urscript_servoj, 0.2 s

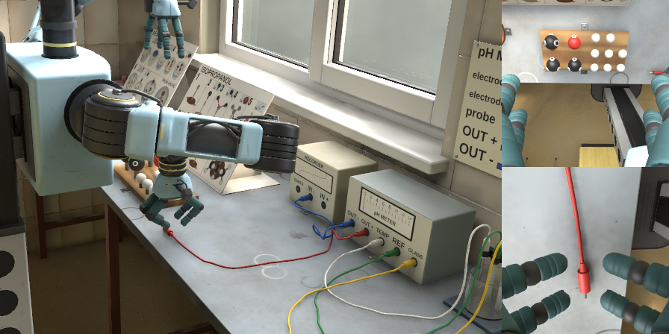R joints 83 25 -105 129 -107 80 108, 272 -34 32, 0 0 -100, -100 3 0, 25, tips 19 -21 109, 19 21 109, -19 20 109, -19 -21 109. L joints 142 60 -107 106 -57 111 -41, 381 266 377, 0 0 -100, 0 -100 0, 112, tips 19 66 131, 19 -66 131, -19 -66 131, -19 66 131. Torso joints 635. Base. Camera -249 -1173 663, 50 79 -36, 85 -52 5
servoj([1.4410, 0.4449, -1.8376, 2.2574, -1.8751, 1.3986, 1.8845]) # right
rq_move(198) # right
set_thumb([0.019, -0.021, 0.109]) # right
set_index([0.019, 0.021, 0.109]) # right
set_middle([-0.019, 0.020, 0.109]) # right
set_ring([-0.019, -0.021, 0.109]) # right
servoj([2.4836, 1.0388, -1.8617, 1.8474, -0.9877, 1.9292, -0.7228]) # left
rq_move(0) # left
set_thumb([0.019, 0.066, 0.131]) # left
set_index([0.019, -0.066, 0.131]) # left
set_middle([-0.019, -0.066, 0.131]) # left
set_ring([-0.019, 0.066, 0.131]) # left
set_torso([0.635])
set_base([0.000, 0.000, 0.0000])

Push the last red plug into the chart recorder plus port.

servoj([1.4190, 0.4399, -1.8615, 2.2450, -1.9110, 1.3798, 1.8832]) # right
set_middle([-0.019, 0.021, 0.110]) # right
set_ring([-0.019, -0.021, 0.110]) # right
set_base([0.000, 0.000, -0.0001])
